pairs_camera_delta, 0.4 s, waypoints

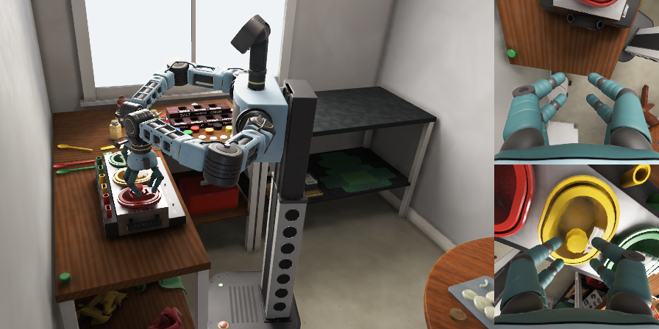R -433 -3 1681, -5 86 51, -76 -36 53, 41, tips 19 -29 131, 19 29 131, -19 28 131, -19 -28 131. L -317 73 1323, -6 87 50, 86 -21 47, 31, tips 18 23 131, 19 -24 131, -19 -23 131, -19 23 131. Base. Camera 1013, 6 -87 -49

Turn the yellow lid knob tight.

R: position x=-10 y=-4 z=+4 rotation rx=+2.2 ry=-28.8 rz=-16.5 grip=+1 thumb thumb_x=+0 thumb_y=+0 thumb_z=+0 index index_x=+0 index_y=+0 index_z=+0 middle middle_x=+0 middle_y=+0 middle_z=+0 ring ring_x=+0 ring_y=+0 ring_z=+0 | L: position x=+0 y=+0 z=+0 rotation rx=-0.2 ry=-0.1 rz=+0.2 grip=+1 thumb thumb_x=+0 thumb_y=+0 thumb_z=-1 index index_x=+0 index_y=+0 index_z=+0 middle middle_x=+0 middle_y=+1 middle_z=+0 ring ring_x=+0 ring_y=-1 ring_z=+0 | base forward=+0 left=+0 turn_left=+0.0
